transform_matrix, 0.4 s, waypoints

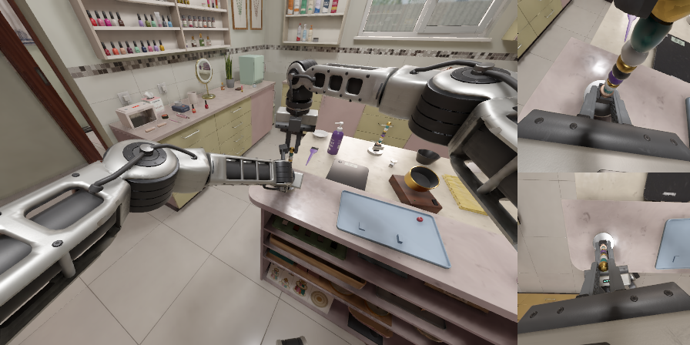R 586 -168 903, 0 0 -100, -37 -93 0, 16. L 585 -165 769, 64 -32 -70, -45 -90 0, 23. Base. Camera 125 -9 1194, 77 -8 -64, -11 -99 0
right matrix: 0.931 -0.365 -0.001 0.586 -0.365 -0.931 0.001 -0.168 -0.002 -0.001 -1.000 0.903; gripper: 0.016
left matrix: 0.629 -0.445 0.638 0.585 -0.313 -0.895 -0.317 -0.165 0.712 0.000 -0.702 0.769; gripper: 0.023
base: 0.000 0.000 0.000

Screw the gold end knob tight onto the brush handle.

right matrix: 0.296 -0.955 0.000 0.586 -0.955 -0.296 0.003 -0.168 -0.003 0.000 -1.000 0.903; gripper: 0.012
left matrix: 0.631 -0.445 0.635 0.585 -0.314 -0.896 -0.316 -0.165 0.709 0.000 -0.705 0.769; gripper: 0.018
